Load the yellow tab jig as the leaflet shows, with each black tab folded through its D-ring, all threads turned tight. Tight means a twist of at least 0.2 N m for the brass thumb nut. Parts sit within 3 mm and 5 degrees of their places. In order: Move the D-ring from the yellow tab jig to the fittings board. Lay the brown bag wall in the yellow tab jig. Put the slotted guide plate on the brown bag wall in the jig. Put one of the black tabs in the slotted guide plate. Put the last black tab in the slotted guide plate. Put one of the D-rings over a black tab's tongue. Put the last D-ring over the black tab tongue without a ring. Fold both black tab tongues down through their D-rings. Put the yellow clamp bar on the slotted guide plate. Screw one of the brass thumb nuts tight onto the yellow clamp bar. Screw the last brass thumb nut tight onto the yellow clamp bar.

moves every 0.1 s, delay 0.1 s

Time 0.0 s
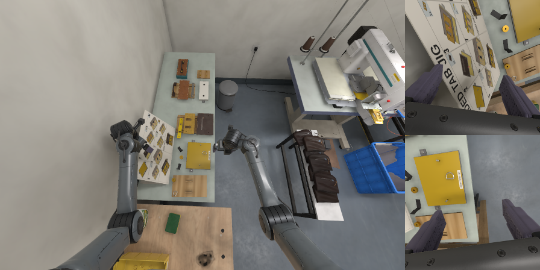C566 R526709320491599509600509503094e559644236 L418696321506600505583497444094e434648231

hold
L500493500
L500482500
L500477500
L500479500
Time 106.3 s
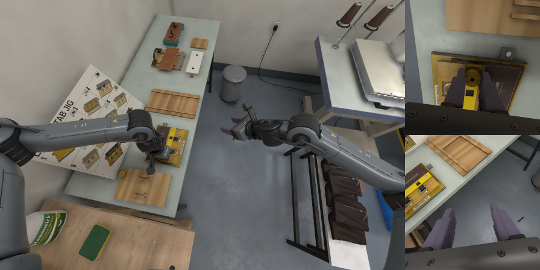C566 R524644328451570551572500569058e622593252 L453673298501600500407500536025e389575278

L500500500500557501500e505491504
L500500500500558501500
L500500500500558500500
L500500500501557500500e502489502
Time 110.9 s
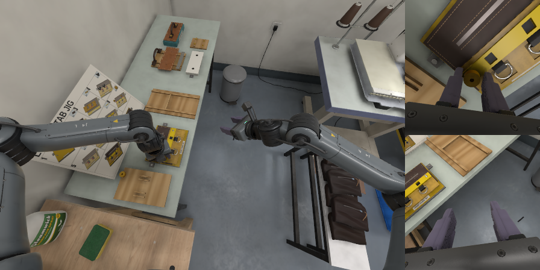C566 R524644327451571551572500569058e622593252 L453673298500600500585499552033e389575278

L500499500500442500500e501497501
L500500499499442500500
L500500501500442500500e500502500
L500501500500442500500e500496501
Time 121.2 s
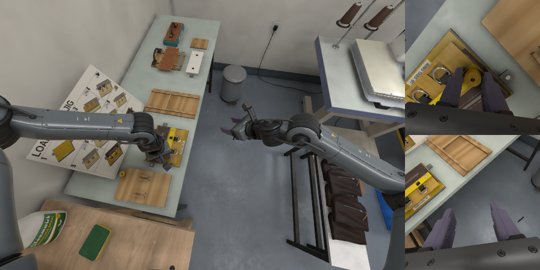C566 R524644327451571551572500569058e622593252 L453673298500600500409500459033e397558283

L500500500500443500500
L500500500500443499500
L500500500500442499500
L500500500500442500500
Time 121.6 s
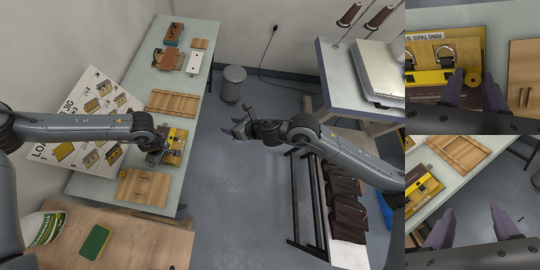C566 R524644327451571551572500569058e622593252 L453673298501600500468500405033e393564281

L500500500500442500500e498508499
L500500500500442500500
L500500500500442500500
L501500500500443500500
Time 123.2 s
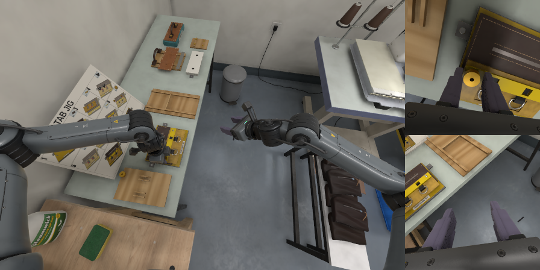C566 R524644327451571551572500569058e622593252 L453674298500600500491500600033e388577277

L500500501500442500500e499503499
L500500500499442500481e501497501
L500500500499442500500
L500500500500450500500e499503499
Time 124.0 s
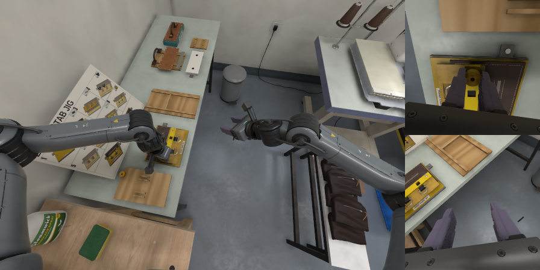C566 R524644327451571551572500569058e622593252 L453673298500600500410500543024e389576278

L500500500500558500500
L499500500500558500500e503488503
L499500500500558500500
L499500500500558500500
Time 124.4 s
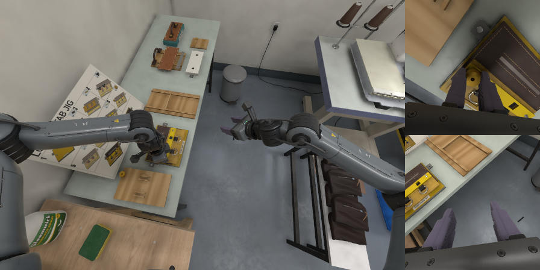C566 R524643327451571551572500569058e622593252 L453673298500600500477500597024e390571279

L499500501500557500500e503491502
L499500501500557500500
L499500501501558500500e505489503
L499500501501558500500
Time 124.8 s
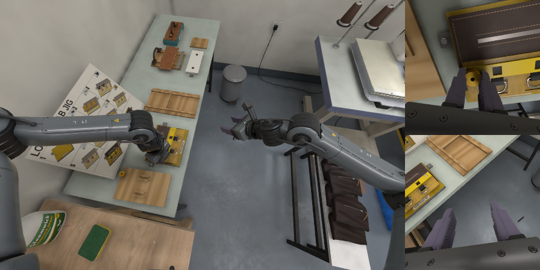C566 R524643327451571551572500569058e622593252 L453673298500600500561500580024e392567280

L500500501501558500500
L500500501501558500500e506488503
L500500501501558500500e504491502
L500500502501558500500e500499500
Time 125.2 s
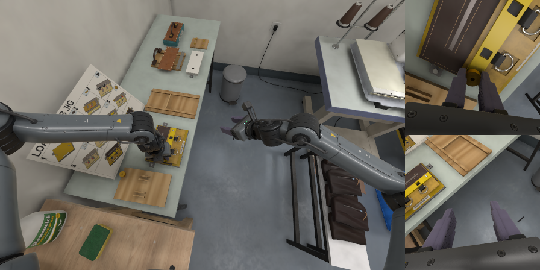C566 R524644327451571551572500569058e622593252 L453674298500600500600500503024e394563282

L500500501500558500500
L500500501500558500500e497502499
L501500501500558500500
L501500501500558500500e500501500
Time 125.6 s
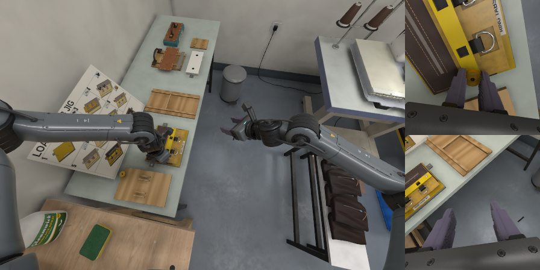C566 R524644327451571551572500569058e622593252 L453674298500600500565500424024e394563282

L501500501500558500500
L501500501500558500500e499499500
L501500501500558500500e497505499
L501500500500557500510
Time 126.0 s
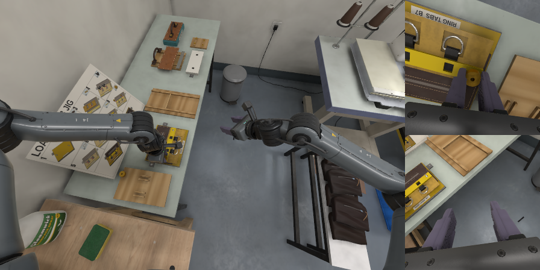C566 R524643327451570551572500569058e622593252 L453674298500600500482500402024e394562282

L501500500500558500509
L501500500500554500500
L500500500500533500500
L500500499500512500500
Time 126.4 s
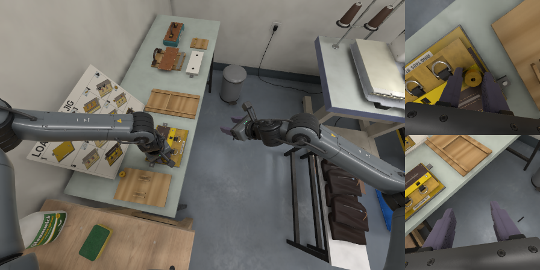C566 R524644327451571551572500569058e622593252 L453674299500600500414500449034e395561282

L500500500
hold
hold
hold
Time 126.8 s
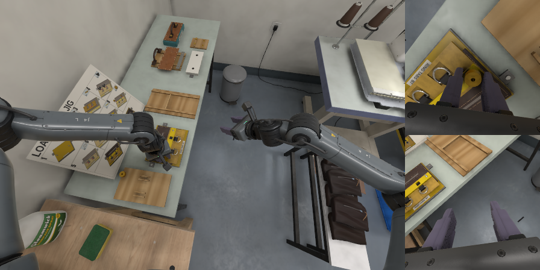C566 R524644327451571551572500569058e622593252 L453674298500600500409500459033e396560282

L500500500500475500500e497502499
L500500500500450500500
L500500500500443500500
L499500499500443500500
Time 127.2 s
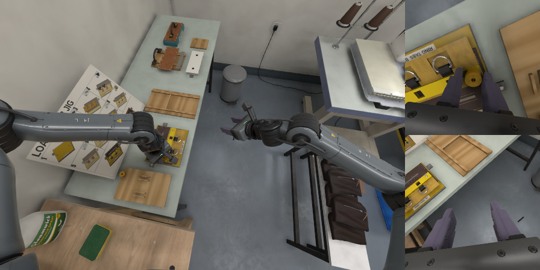C566 R524644327451571551572500569058e622593252 L453674298500600500439500421033e395562282

Re500500500 L499500500500443500500e494509497
L500500500500442499500
L501500500500442499500
L500500500500442500500e497509498
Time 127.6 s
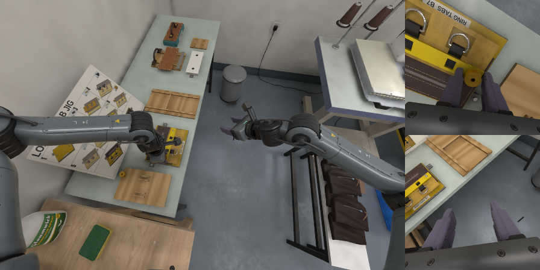C566 R524644327451571551572500569058e622593252 L453674298501600500522500403033e392567280

L500501500500442500500
L500500500500442500500
L500500500500442500500
L500500500500443500500e498508498
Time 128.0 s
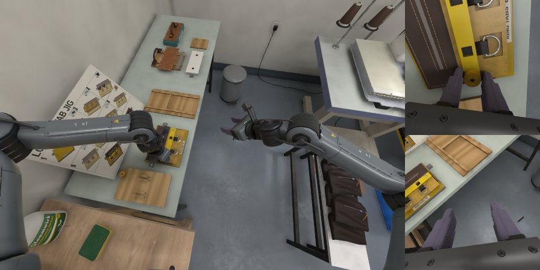C566 R524644327451571551572500569058e622593252 L453673298500600500590500456033e390571279

L500500500500443500500
L500500500500442500500
L500500500500442500500e498507498
L500500500500442500500
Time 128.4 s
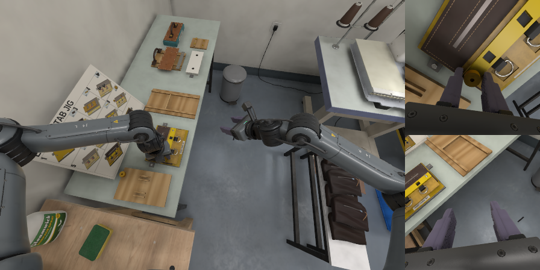C566 R524644327451571551572500569058e622593252 L453674298500600500591500542033e389575278

L500500501500442500500e499498500
L500501500500442500500e500496501
L501500500500443500500
L501500499500443499500e501501500
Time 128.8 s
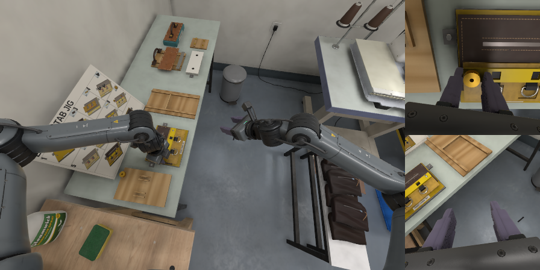C566 R524644328451571551572500569058e622593252 L453674298500600501525499597033e389576278

L500500500500442499500e501495501
L499500500499442500500
L500500500499442500500e500506499
L500500500500443500468e499498500
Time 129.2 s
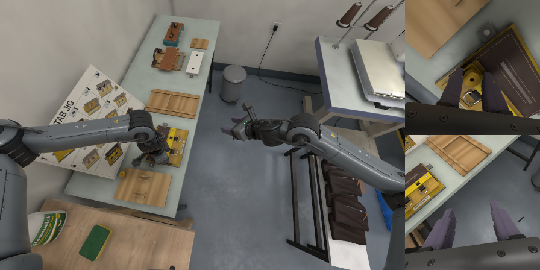C566 R524644327451571551572500569058e622593252 L453674298500600500441500580033e389577278

L500500500500443500500
L500500500500450500500e499503499
L500500500500489500500
L500500500500531500500
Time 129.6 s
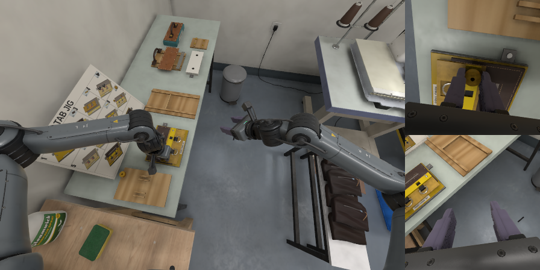C566 R524644327451570551572500569058e622593252 L453674298500600500402500520025e388577277

L500500500500550500500e501492502
L500500500500553500500
L500500500500553500500
L499500500500553500500e504492503
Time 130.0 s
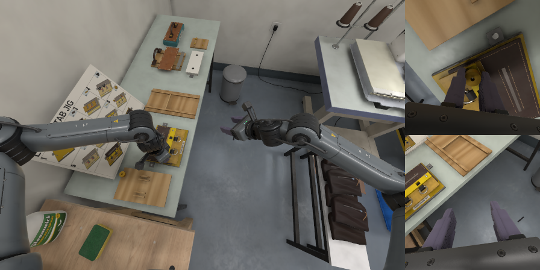C566 R524644327451571551572500569058e622593252 L453674298500600500440500580025e389575278

L499500500500553500500
L499500500500552500500e504490503
L499500500501552500500
L499500501501553500500
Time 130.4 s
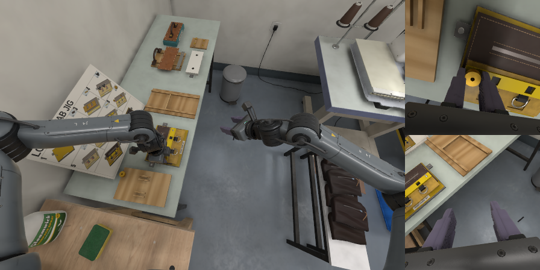C566 R524644327451571551572500569058e622593252 L453674298501600500517500599025e390571279

L499500501501553501500e505491503
L499500501501553501500
L499500501500553500500
L499500501500553500500e506490503
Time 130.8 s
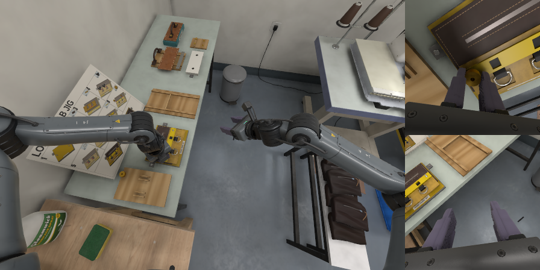C566 R524644327451571551572500569058e622593252 L453674298500600500583500555025e392567280

L500500501501553500500
L500500502501553500500
L500500502501553500500e503499501
L500500502501553500500
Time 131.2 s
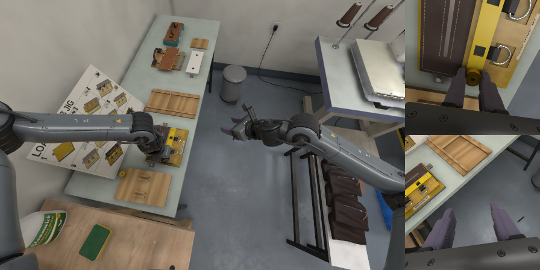C566 R524644327451571551572500569058e622593252 L453674298500600500597500477025e394563281

L500500501501552500500
L501500501500553500500e499501500
L501500501500553500500
L501500501501550500500e500501500
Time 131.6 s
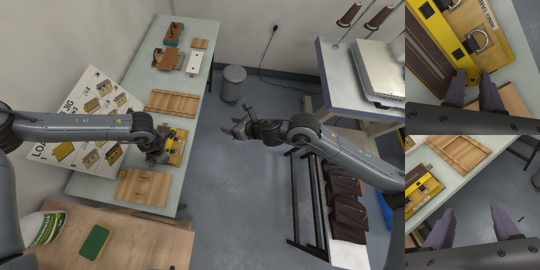C566 R524644327451571551572500569058e622593252 L453674298500600500551500414026e394563282

L500500500500531500500
hold
hold
hold
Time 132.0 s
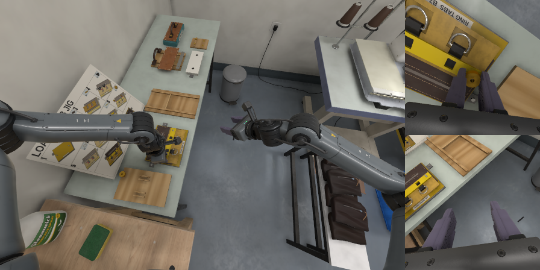C566 R524644327451571551572500569058e622593252 L453674298500600500516500401024e394563282

L499500500500522500500
L499500500500541500500e498504499
L499500501500530500500
L500500501500511500500
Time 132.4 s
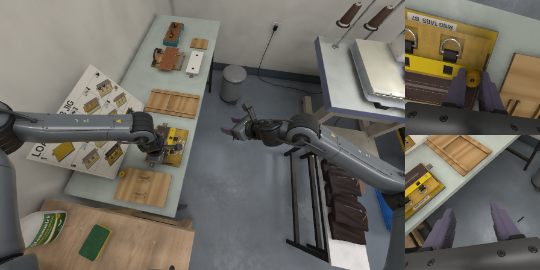C566 R524644327451571551572500569058e622593252 L453674298501600500481500402025e394563281

hold
hold
L500500501500501500510
hold
hold
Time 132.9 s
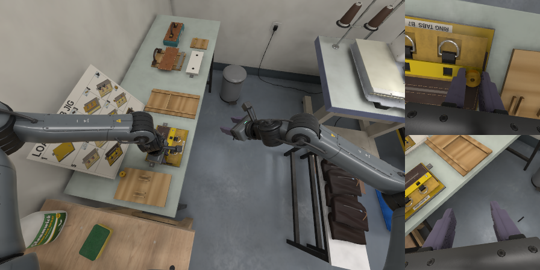C566 R524644327451571551572500569058e622593252 L453674298500600500477500403024e394564281

hold
hold
hold
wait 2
L500489499
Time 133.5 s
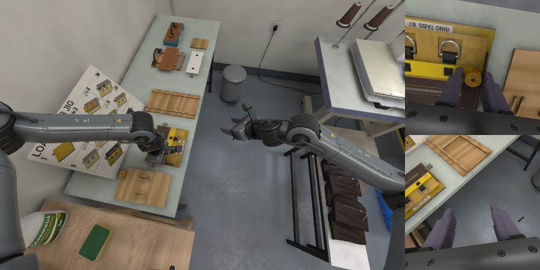C566 R524644327451571551572500569058e622593252 L453674299500600500477500403034e394564281

L498478499500497500500
L491473497500484500500
L484475494500471500500
L479481492500464500500
